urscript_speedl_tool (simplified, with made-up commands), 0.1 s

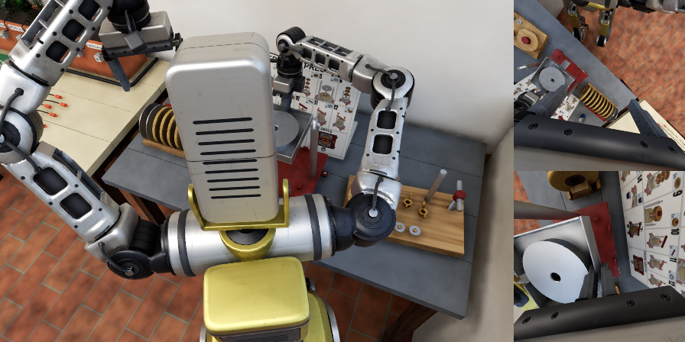R 15 746 761, -10 98 -16, 41 19 89, 8. L -237 429 544, 0 100 0, -100 0 -9, 110. Base. Camera 999, -8 81 59, 100 9 0

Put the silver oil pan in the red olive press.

right: speedl(in_tool([0.004, 0.033, 0.161, 0.00, 0.00, 0.00]), a=5)
right: rq_move(255)
left: speedl(in_tool([0.000, 0.000, 0.000, 0.00, 0.00, 0.00]), a=5)
left: rq_move(0)
set_base([0.000, 0.000, 0.00])
